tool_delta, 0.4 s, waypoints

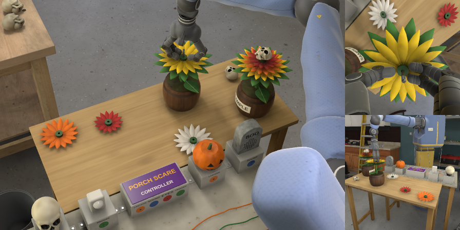R 70 1264 1374, -2 100 3, -95 -3 30, 27, tips 0 -27 158, 15 23 159, -15 22 159. Base. Camera 1499, 2 76 65, 100 -2 0

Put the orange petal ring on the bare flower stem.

R511514477500500500501t500501501i500500500m500502501 B500500500
